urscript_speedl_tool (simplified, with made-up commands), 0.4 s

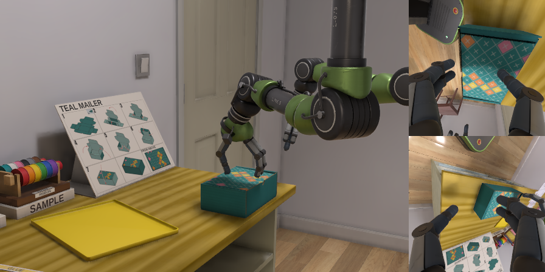R 264 333 1561, -31 85 -43, -7 -47 -88, 69, tips 0 -43 146, 12 43 147, -12 43 147. L 106 366 1347, 16 98 8, -87 10 49, 77, tips 0 47 145, 12 -47 147, -12 -47 146. Base. Camera 478, 0 20 98, 100 -1 0

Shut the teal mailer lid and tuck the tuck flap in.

right: speedl(in_tool([0.000, 0.000, 0.000, 0.00, 0.00, 0.00]), a=5)
right: rq_move(113)
right: set_thumb([0.000, 0.000, 0.000])
right: set_index([0.000, 0.000, 0.000])
right: set_middle([0.000, 0.000, 0.000])
left: speedl(in_tool([0.122, -0.071, -0.100, 0.00, 0.00, 0.00]), a=5)
left: rq_move(74)
left: set_thumb([0.000, 0.013, 0.000])
left: set_index([0.000, -0.011, 0.000])
left: set_middle([0.000, -0.012, 0.000])
set_base([0.000, 0.000, 0.000])
